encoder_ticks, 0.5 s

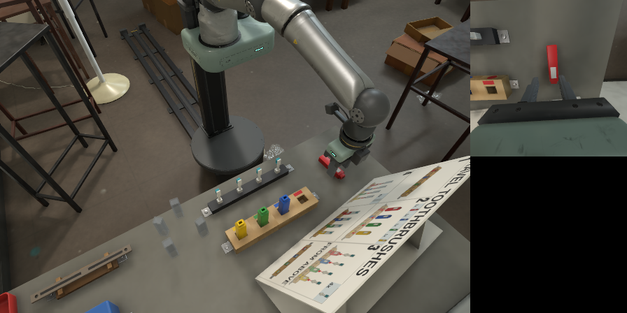R joints 7 67 16 45 -16 74 2, 734 -17 45, -8 -1 -100, -5 100 0, 41. Torso joints 498. Camera 1018 -453 688, -56 27 -78, 50 87 -6
2129,2815,2231,2559,1867,2890,2069,41,498

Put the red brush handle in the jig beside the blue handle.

2102,2877,2228,2440,1871,2991,2063,41,498
